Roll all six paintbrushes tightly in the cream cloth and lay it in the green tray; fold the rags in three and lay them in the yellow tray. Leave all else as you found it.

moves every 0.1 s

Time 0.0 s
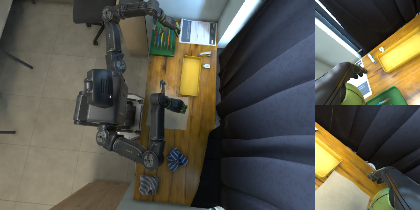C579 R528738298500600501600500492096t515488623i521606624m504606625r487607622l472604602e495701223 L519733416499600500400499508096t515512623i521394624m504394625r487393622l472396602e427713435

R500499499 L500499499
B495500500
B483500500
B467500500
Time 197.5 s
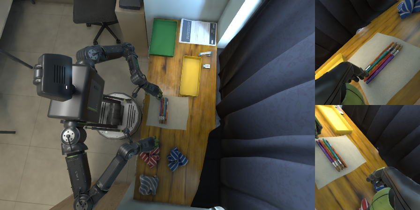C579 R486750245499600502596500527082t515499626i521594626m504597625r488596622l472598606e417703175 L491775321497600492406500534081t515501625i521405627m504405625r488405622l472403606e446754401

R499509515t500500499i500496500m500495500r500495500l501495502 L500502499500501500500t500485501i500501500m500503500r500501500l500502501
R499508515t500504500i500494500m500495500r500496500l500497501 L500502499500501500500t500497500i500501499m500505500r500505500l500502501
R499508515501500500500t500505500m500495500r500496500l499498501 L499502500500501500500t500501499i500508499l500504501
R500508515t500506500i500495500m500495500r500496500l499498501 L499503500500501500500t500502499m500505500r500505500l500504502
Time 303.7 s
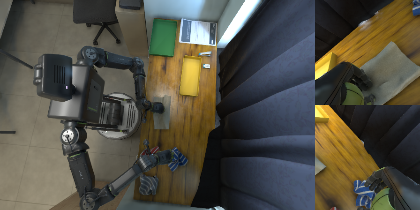C579 R511754225500600500598500517046t515516624i521577625m504577625r487578622l472579609e424701178 L500788294498600499400498505015t515468624i521438625m504438625r488438622l472435609e463752371

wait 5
L500500501
L500502501
L499504501
L499504501
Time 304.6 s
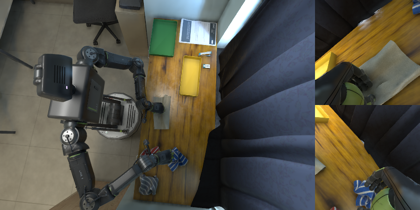C579 R511754225500600500598500517046t515516624i521577625m504577625r487578622l472579609e424701178 L500789294498600499400498505015t515468624i521438625m504438625r488438622l472435609e462753371

L499504501
hold
Li499500500
L499503502
L499502502
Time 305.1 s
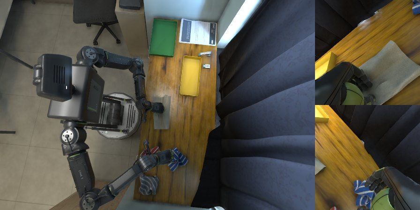C579 R511754225500600500598500517046t515516624i521577625m504577625r487578622l472579609e424701178 L500789294498600499400498505015t515468624i521438625m504438625r488438622l472435609e462753371

L499501502i500501500
hold
Lt500501500
L499501501
Li500500501
hold
Lt500500501
Li501499500
Lt500502500i501496500m500498500r500498500l501498500
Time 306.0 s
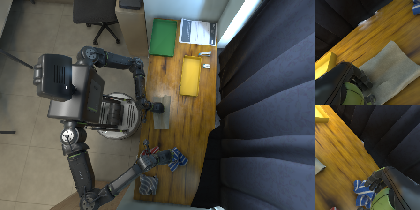C579 R511754225500600500598500517046t515516624i521577625m504577625r487578622l472579609e424701178 L500789294498600499400499505014t515468625i521439626m504438625r488438622l472435609e462753371

L498502501500500499500
L497502501500500498500t500505500i500494500m500496500r500496500l500497500
L496501502t500506500i500494500
L496501502t500509500i500492500m500496500r500496500l500496500
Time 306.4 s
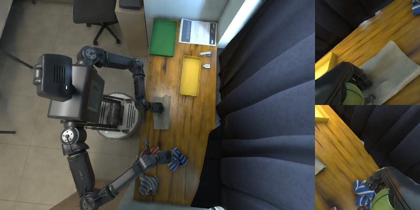C579 R511754225500600500598500517046t515516624i521577625m504577625r487578622l472579609e424701178 L500789294500600499400500505019t515469624i521434625m504435625r488434622l472433609e462753372

L496502501
L496502501t500510501i500494500m500496500r500497500l500496500
L496501501t500509501i500495500m500496500
Lt500511501i500493500m500494500r500496500l500496500
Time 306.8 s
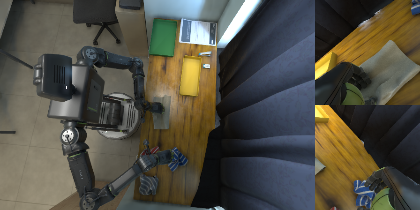C579 R511754225500600500598500517046t515516624i521577625m504577625r487578622l472579609e424701178 L499789294500600499400500505032t515476624i521428625m504431625r487430622l472428609e462754372

L496502501i500498500m500497500
L496502501t500510500i500497500m500496500r500496500l500496500
L496502502t500509501m500497501
L496502502500500501500t500510500i499495500m500496500r500497500l500496500
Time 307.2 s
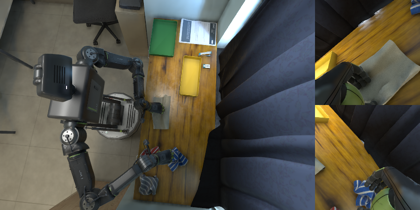C579 R511754225500600500598500517046t515516624i521577625m504577625r487578622l472579609e424701178 L498789294500600499400500505042t515482624i521425625m504426625r487426622l472424609e461754372

L496502501t500508501
L496502501t500508500i499495500m500495500r500496500l500496500
L496502501l500498500
L496502502t501507500i500494501m500494501r500496500l500497500
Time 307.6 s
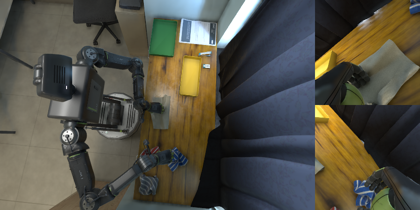C579 R511754225500600500598500517046t515516624i521577625m504577625r487578622l472579609e424701178 L497789294499600499400499505050t515487624i520421625m504423625r487423622l472420609e461754372

L496502502i501495501m500494501
L496502501t500507500i501494500m500492501r500496500l500496500
L496502501t500500501
Lt500496500i500499500m500499500r500504500l500504500
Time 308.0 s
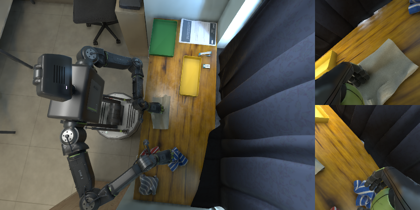C579 R510754225500600500598500517046t515516624i521577625m504577625r487578622l472579609e424701178 L495789294500600499400500505063t515494624i521415625m504417625r487418622l472416609e461754372

Lt500489500i500505500m500503500
Lt500486499i500508500m500505500
Lt500487499i500508500
Li500506500m500504500r500502500l500502500
